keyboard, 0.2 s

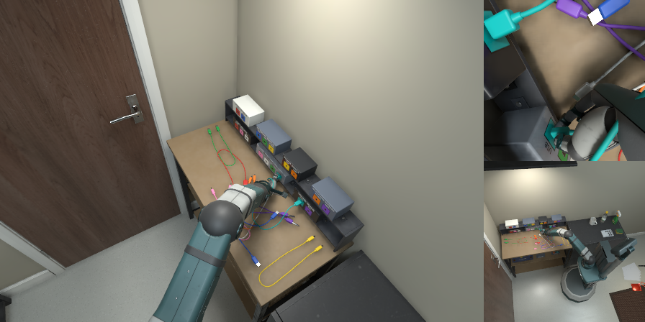R 173 913 690, 49 7 87, -14 99 0, 0, tips 12 44 122, 19 63 127, 6 45 63. Base. Camera 977, 2 76 65, 100 -3 0

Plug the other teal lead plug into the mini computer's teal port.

> s2 z12 thumb -1 -20 4 index -2 22 6 middle 0 -2 6
